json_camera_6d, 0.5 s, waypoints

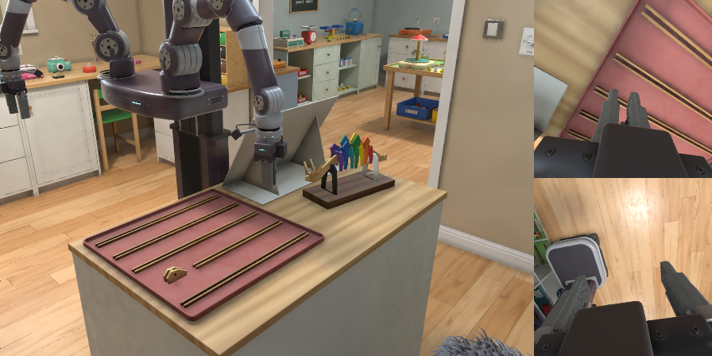R -891 -235 1726, 0 92 39, -74 -26 62, 94. L 5 10 1293, 0 92 40, -35 38 -86, 14. Base. Camera 650, 0 -92 -39
{"right": {"position": [-0.891, -0.235, 1.726], "rotation": [-0.678, 0.287, -0.677, -0.735, -0.262, 0.625], "gripper": 0.094}, "left": {"position": [0.005, 0.010, 1.293], "rotation": [0.937, 0.136, -0.322, -0.350, 0.377, -0.858], "gripper": 0.014}, "base": [0.000, 0.000, 0.000]}

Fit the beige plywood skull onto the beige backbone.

{"right": {"position": [-0.891, -0.235, 1.726], "rotation": [-0.678, 0.287, -0.677, -0.735, -0.262, 0.625], "gripper": 0.094}, "left": {"position": [-0.094, 0.080, 1.197], "rotation": [0.977, -0.085, 0.195, 0.213, 0.391, -0.895], "gripper": 0.014}, "base": [0.000, 0.000, 0.000]}
